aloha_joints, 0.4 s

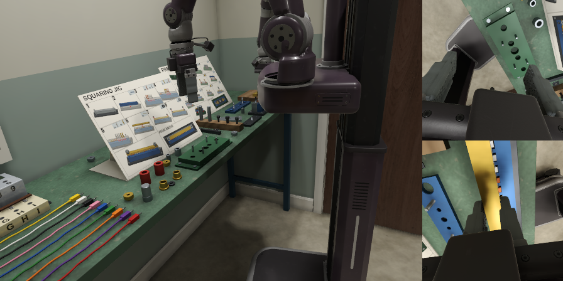R joints 70 37 33 80 0 31 35, 207 -589 925, 0 0 -100, -97 25 0, 22. L joints -11 10 16 123 1 32 46, 352 129 1063, -1 0 -100, 59 -81 0, 94. Torso joints 790. Base. Camera 24 952 1263, 29 -88 -37, -96 -28 -8
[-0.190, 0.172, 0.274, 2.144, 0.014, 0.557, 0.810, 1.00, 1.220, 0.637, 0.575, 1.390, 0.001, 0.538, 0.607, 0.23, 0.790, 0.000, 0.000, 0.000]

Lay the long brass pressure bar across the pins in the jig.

[-0.189, 0.172, 0.275, 2.144, 0.014, 0.556, 0.809, 1.00, 1.217, 0.640, 0.578, 1.390, 0.002, 0.535, 0.609, 0.10, 0.791, 0.000, 0.000, 0.000]
